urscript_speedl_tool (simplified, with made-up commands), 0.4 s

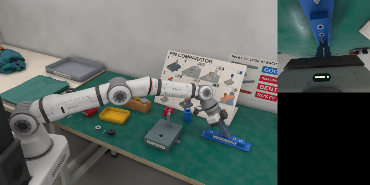R 402 704 876, 53 80 -29, 51 -3 86, 5. Camera 746, 0 49 87, 100 0 0

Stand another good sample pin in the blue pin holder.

speedl(in_tool([0.000, 0.000, 0.000, 0.00, 0.00, 0.00]), a=5)
rq_move(209)
